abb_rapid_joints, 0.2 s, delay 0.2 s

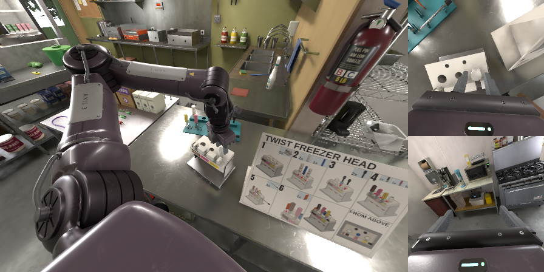R joints 159 7 52 133 77 -14 -13, 111 -656 452, 49 -83 -26, -87 -43 -24, 110. L joints 130 58 -123 122 -73 11 -46, 447 236 188, 18 -6 -98, -29 -96 0, 38. Torso joints 786. Base. Head 40 44. Camera 117 53 611, 55 47 -69, 65 -76 0
T_ROB_R: MoveAbsJ [159.1,6.9,52.0,132.7,77.3,-13.9,-13.0], vmax, fine, tool0;
T_ROB_R: g_MoveTo 110.0;
T_ROB_L: MoveAbsJ [129.8,58.2,-122.6,121.9,-73.2,10.6,-45.6], vmax, fine, tool0;
T_ROB_L: g_MoveTo 37.7;
Set_torso [786.2];
Set_base [0.0,0.0,0.0];
Set_head [40.2,43.8];

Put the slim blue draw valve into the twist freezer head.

T_ROB_R: MoveAbsJ [159.0,6.8,52.1,132.8,77.3,-14.0,-13.0], vmax, fine, tool0;
T_ROB_L: MoveAbsJ [129.8,60.8,-123.0,115.1,-73.4,5.7,-47.6], vmax, fine, tool0;
Set_base [0.0,-0.1,0.0];
Set_head [40.1,43.8];
